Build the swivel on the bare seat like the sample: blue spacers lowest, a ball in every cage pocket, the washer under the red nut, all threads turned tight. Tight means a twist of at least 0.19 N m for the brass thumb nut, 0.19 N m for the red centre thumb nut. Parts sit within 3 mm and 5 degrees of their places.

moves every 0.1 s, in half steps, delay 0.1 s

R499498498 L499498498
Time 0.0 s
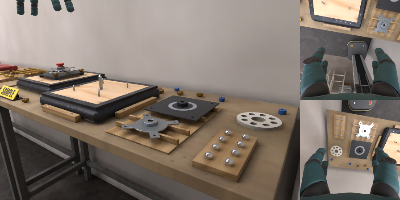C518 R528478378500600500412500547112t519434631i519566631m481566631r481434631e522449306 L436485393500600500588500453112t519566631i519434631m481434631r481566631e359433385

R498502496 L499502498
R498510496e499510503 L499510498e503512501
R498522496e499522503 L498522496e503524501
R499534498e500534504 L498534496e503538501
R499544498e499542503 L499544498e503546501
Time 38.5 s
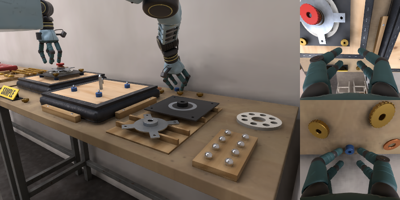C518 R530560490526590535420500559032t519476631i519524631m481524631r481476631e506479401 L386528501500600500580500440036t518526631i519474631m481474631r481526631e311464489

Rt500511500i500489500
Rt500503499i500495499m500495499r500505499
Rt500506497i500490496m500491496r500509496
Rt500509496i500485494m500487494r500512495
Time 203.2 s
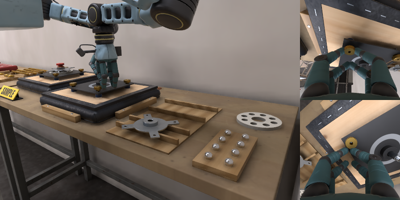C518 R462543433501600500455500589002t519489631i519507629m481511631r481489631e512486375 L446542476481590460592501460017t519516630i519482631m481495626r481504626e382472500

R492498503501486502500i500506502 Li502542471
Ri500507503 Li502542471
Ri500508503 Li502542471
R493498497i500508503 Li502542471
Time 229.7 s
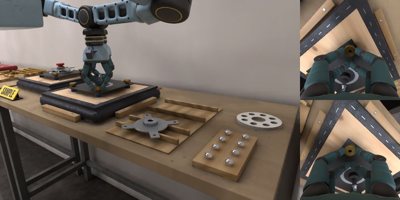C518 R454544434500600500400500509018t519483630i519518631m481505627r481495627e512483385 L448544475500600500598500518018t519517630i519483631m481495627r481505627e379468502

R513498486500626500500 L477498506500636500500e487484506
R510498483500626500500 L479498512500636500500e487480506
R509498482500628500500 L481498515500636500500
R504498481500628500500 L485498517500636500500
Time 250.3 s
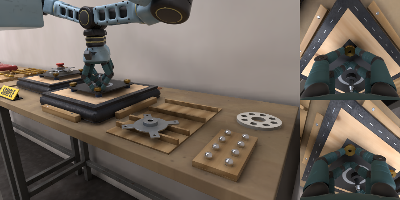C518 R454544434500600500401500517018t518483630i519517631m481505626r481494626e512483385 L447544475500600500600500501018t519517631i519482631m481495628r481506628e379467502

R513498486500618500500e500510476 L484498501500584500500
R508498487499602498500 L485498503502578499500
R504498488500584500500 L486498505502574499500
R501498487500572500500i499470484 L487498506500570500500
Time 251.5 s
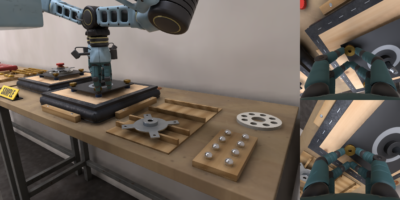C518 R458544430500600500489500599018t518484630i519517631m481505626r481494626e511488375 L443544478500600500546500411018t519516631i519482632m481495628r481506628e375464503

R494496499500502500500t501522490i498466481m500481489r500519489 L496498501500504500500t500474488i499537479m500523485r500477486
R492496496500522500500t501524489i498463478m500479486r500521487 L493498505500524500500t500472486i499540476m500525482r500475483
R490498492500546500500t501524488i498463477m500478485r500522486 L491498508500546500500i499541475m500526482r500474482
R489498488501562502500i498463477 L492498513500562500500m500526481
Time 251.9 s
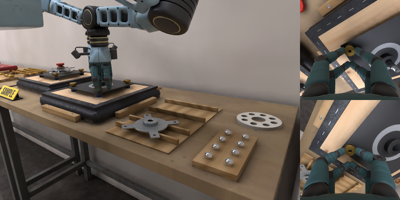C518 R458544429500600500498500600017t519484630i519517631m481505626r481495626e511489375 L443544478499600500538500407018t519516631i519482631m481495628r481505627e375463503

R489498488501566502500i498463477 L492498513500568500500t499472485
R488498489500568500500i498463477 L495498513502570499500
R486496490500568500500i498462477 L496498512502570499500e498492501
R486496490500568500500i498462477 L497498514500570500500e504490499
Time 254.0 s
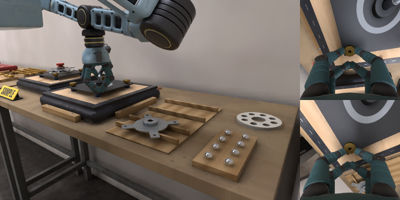C518 R456545424500600499590500544014t517485630i519516630m481505626r481495626e508496370 L444544484499600501425500434017t520516631i519482632m481496627r481505627e375461503

R490496507502518499500i496464477 Lt500493498i500512496m500507497r500493497
R488498508502534499500i496463476 Lt500501500i500499500m500499500r500501500
R486498507503546501500i496464477 Lt500503500i500497500m500497500r500503500
R487498509503548501500i496464477 Lt500505500i500495500m500495500r500505500
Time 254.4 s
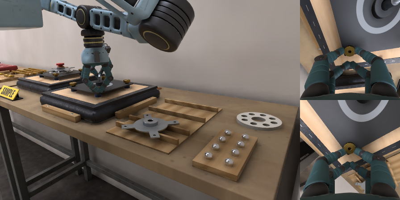C518 R455545424500600499595500532014t517485630i519516630m481505626r481495626e507497370 L444544483500600501425500434021t520517631i519480632m481494628r481507628e375461504

R489496512503534501500t502522488i500466479 Lt499509500i500493499m500486502r500513502
Rt501517490 Lt499506500m500485503r500514503
Li500498499m500487502r500512502
Lm500492501r500508501
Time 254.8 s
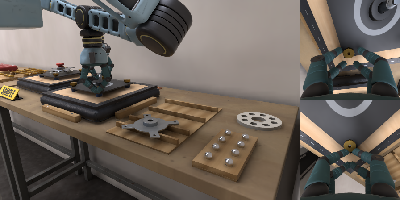C518 R455545423500600499599500513005t517491628i519512629m481505626r481495626e505499369 L444544483500600501425500434035t519525631i519474632m481482630r481518630e375461504

Lt499500500
Li500501500
Li500501500
L495502503
L493502507
hold
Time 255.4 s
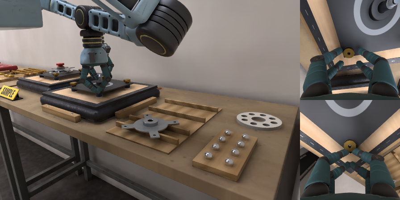C518 R455545423500600499599500513005t517491628i519512629m481505626r481495626e505499369 L444544483500600501425500434034t518525631i519475631m481476631r481524631e375461504

hold
L497502502
hold
hold
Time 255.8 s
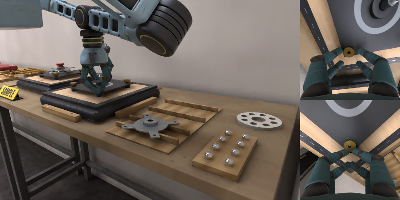C518 R455545423500600499599500513005t517491628i519512629m481505626r481495626e505499369 L444544484500600501425500434034t518525631i519475631m481476631r481524631e374462504

R497500502500500500500
hold
hold
R494496509t501516492i500473482m500476484r500524485
hold
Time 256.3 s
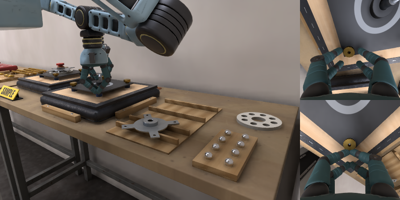C518 R455545422500600498599500512000t518494626i519505627m481505626r481495626e506499368 L443544484500600501425500434034t518525631i519475631m481476631r481524631e375462504

hold
Rt501510495i500481488m500482489r500518489
Rt501496501i500499498m500500499r500499499
Rt501481504i500518504m500519504r500481504
Rt500478504i500523504m500524504r500476504
Rt500478503i500525504m500521504r500479504
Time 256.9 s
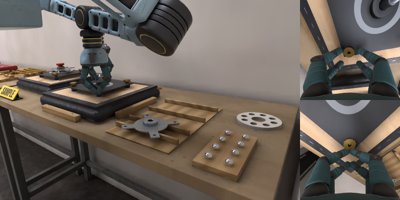C518 R455545422500600498599500512002t519489628i519508627m481508627r481492627e506499368 L443544484500600501425500434034t518525631i519475631m481476631r481524631e375462504

Rt500491501i500519502m500512502r500488502
Rt500499501i500506501m500504501
Rt500502500i500499500m500501500r500499500
Rt500502500
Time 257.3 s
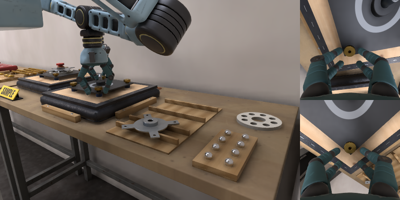C518 R454545424500600499599500513045t519470631i519531631m481528631r481472631e506499369 L443545485500600500425500434034t518525631i519475631m481476631r481524631e375462504

hold
Rt500501500i500498500m500499500r500501500
hold
hold
R497480499503498501500t500501500i500498500m500498500r500501500
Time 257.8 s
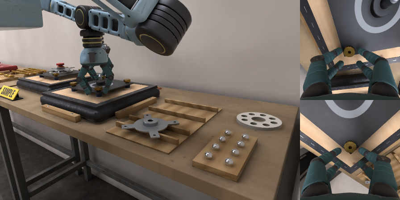C518 R454545424500600499599500513039t519473631i519528631m481527631r481473631e506499369 L443545484500600500425500434034t518525631i519475631m481476631r481524631e375462504

R497462502503494501500t500503499i500495499m500495499r500504499
R499458506503470501500t500501500i500498500m500499500r500501500
R500468507500444500500i500500499
R501474509500422500500i500501500
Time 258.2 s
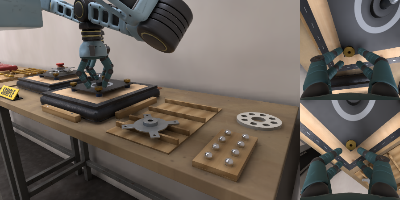C518 R454539424500600500597500524034t519474631i519525631m481525631r481475631e506498370 L443544484500600500425500434034t518525631i519475631m481476631r481524631e375462504

R501478509501412497500
R504482509502408499500
R507486510502406499500
R508492509500408500500
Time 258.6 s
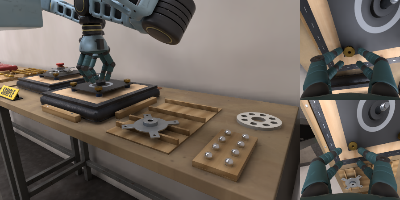C518 R455535426500600501570499571036t519474631i519526631m481526631r481474631e509494374 L443545484500600500425500434034t518525631i519475631m481476631r481524631e375462504

R510498508500412500500
R510506508500424500500e512476504
R510512508500438500500
R506520505500462500500
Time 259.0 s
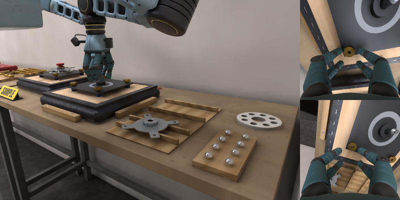C518 R457535428500600501524499597036t519474631i519526631m481526631r481474631e511490374 L443545484500600500425500434034t518525631i519475631m481476631r481524631e375462504

R502524503
R500520500
hold
hold
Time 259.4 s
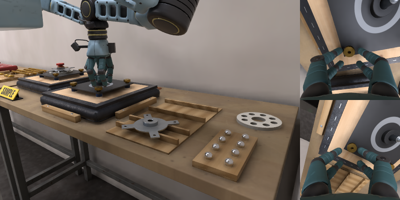C518 R458539429499600501513499599036t519474631i519526631m481526631r481474631e511489374 L443544484500600500425500434034t518525631i519475631m481476631r481524631e375462504

hold
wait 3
R499510506499500498500
R500522510
R501526509
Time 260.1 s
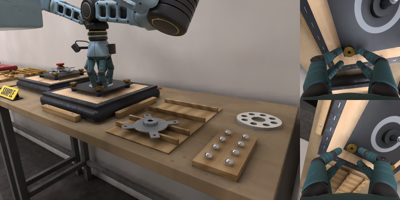C518 R458540429500600501513499599036t519474631i519526631m481526631r481474631e511489374 L443544484500600500425500434034t518525631i519475631m481476631r481524631e375462504

R499522503
R498514501
hold
hold
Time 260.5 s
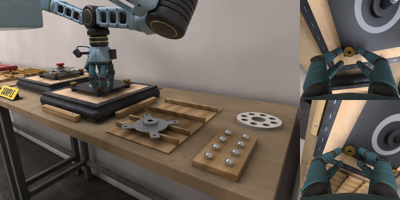C518 R458544430500600500513500599036t519474631i519526631m481526631r481474631e510491375 L443544484500600500425500434034t518525631i519475631m481476631r481524631e375462504

R499498498
hold
Rt500506500i500494500m500494500r500506500
Rt500512500i500488500m500488500r500512500
Rt500512500i500488500m500488500
Rr500508500
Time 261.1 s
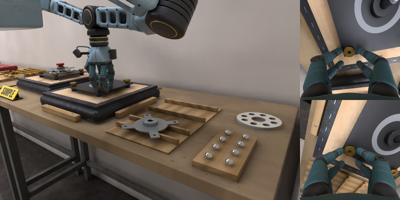C518 R458544430500600500513500599023t519481631i519520631m481519631r481481631e510491375 L443544484500600500425500434034t518525631i519475631m481476631r481524631e375462504

Rt500506497i500490496m500493497r500507497
Rt500515492i500476487m500481489r500519489
Rt500524486i500464477m500470480r500530480
Rr500526483
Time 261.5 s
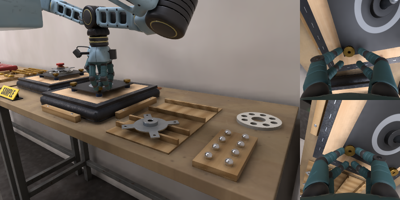C518 R458544430500600500513500599020t519482631i519518631m481506627r481493626e510491375 L443545484500600500425500434034t518525631i519475631m481476631r481524631e375462504

Rt500526487i500463478m500477485r500523486
Rm500478486
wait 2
R498498497500516500500
R498498494500532500500
R497498492500542500500
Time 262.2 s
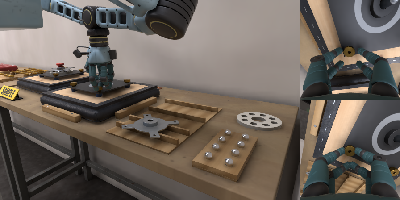C518 R458544430500600500516500599018t519483630i519517630m481505626r481495626e510491374 L443544484500600500425500434034t518525631i519475631m481476631r481524631e375462504

R497498492498542501500
R497498495498528501500
R498498497500514500500
hold
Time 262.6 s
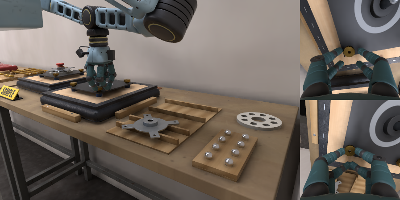C518 R458544429500600500539500592017t518483630i519517630m481505626r481495626e509493373 L443544484500600500425500434034t518525631i519475631m481476631r481524631e375462504

hold
hold
R498498497500520500500
R497498495500534500500
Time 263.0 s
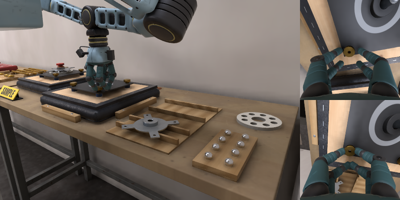C518 R458544429500600500540500592017t518483630i519517630m481505626r481495626e509493373 L443544484500600500425500434034t518525631i519475631m481476631r481524631e375462504

R497498495500530500500
R496498498500516500500
hold
hold
